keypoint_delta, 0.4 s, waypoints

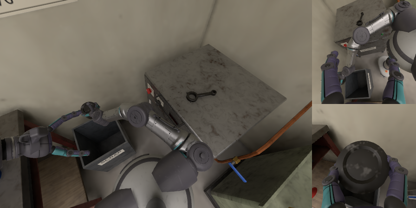R -371 603 333, -70 46 54, 63 4 78, 75, tips 0 -47 96, 8 40 97, -8 39 97. L -181 287 93, 58 67 46, 34 31 -89, 83, tips 0 50 96, 8 -49 97, -8 -49 97. Camera 1554, 0 85 52, 100 0 0

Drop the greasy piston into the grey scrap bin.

R488504483508495513489494490t500538500i500463496m500464496 L500500500
